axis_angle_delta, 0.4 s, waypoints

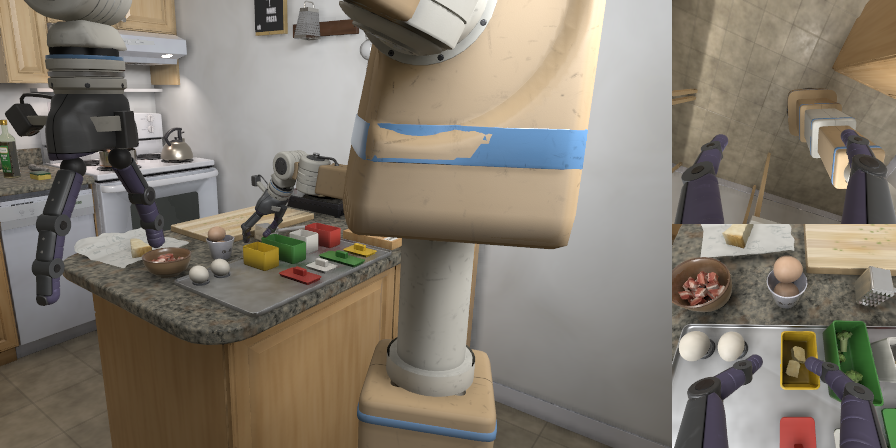R 468 -481 1006, 50 -25 -83, -45 -89 0, 49, tips 0 -33 146, 0 32 147. L 294 286 1221, 0 0 -100, 0 -100 0, 126, tips 0 75 146, 0 -74 147. Base. Camera -10 661 1376, 22 -94 -27, -97 -23 1

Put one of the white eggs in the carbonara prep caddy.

right position: 9.5 12.7 -1.1; rotation: -0.09 -0.10 -0.99 8.8; gripper: 4.9; thumb: 0.0 -0.1 0.0; index: 0.0 0.1 0.0
left position: 0.0 0.1 0.0
base: 0.0 0.0 0.0
